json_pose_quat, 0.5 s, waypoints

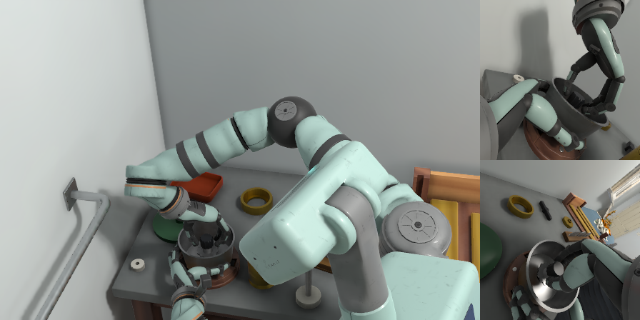R 533 -260 76, 0 1 -100, -80 -60 0, 30, tips 13 18 104, 18 61 105, 4 61 105. L 531 -246 46, -8 -98 -17, -100 8 0, 81, tips 13 13 101, 18 -98 99, 3 -96 102. Base. Camera -81 553 1072, 42 -66 -62, -86 -50 -5
{"right": {"position": [0.533, -0.260, 0.076], "rotation": [0.003, -0.893, 0.450, 0.002], "gripper": 0.030, "thumb": [0.013, 0.018, 0.104], "index": [0.018, 0.061, 0.105], "middle": [0.004, 0.061, 0.105]}, "left": {"position": [0.531, -0.246, 0.046], "rotation": [0.474, 0.520, -0.562, 0.435], "gripper": 0.081, "thumb": [0.013, 0.013, 0.101], "index": [0.018, -0.098, 0.099], "middle": [0.003, -0.096, 0.102]}, "base": [0.000, 0.000, 0.000]}

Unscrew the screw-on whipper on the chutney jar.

{"right": {"position": [0.533, -0.260, 0.075], "rotation": [0.003, -0.525, 0.851, 0.003], "index": [0.018, 0.062, 0.105]}, "left": {"position": [0.531, -0.247, 0.046], "thumb": [0.013, 0.011, 0.101], "index": [0.018, -0.096, 0.100], "middle": [0.004, -0.094, 0.102]}}
